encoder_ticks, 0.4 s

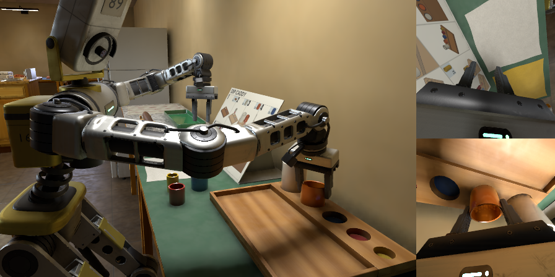R joints 81 18 -67 48 74 -84 -14, 640 -155 62, 20 16 -97, -65 76 -1, 62. L joints 98 63 -77 109 -74 105 -66, 386 269 172, -4 -10 -99, -90 43 -1, 41. Torso joints 308. Base. Camera 283 -836 399, 11 96 -27, 99 -12 0
2973,2258,1282,2596,2885,1087,1886,62,3168,2768,1170,3292,1210,3245,1300,41,308,0,0,2048

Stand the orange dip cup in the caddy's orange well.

2971,2256,1284,2585,2890,1084,1875,51,3169,2767,1171,3292,1211,3246,1301,41,307,0,0,2048
